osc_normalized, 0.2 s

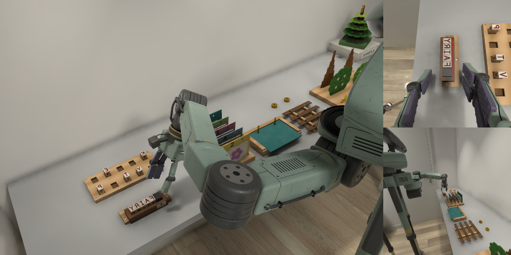R 646 207 93, 17 47 -86, 94 -34 0, 57. Base. Camera 115 677 814, 51 -61 -61, -79 -60 -6

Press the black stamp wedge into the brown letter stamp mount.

[-0.026, -0.076, 0.150, 0.000, -0.005, 0.000, -0.16, 0.000, 0.000, 0.000]
